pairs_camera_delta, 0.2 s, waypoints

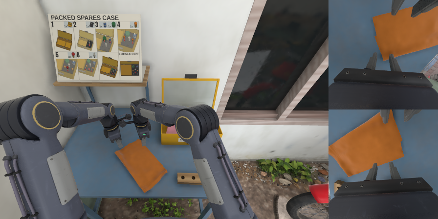R -117 168 747, -5 80 60, -38 -57 73, 34. L -237 176 741, 10 76 64, 38 57 -73, 34. Base. Head 0 41. Camera 697, 0 -75 -66

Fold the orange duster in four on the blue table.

R: position x=+32 y=+17 z=-27 rotation rx=+0.0 ry=+9.2 rz=+8.1 grip=-3 | L: position x=+6 y=-11 z=+8 rotation rx=+0.3 ry=+9.0 rz=+7.8 grip=-3 | base forward=+0 left=+0 turn_left=+0.0
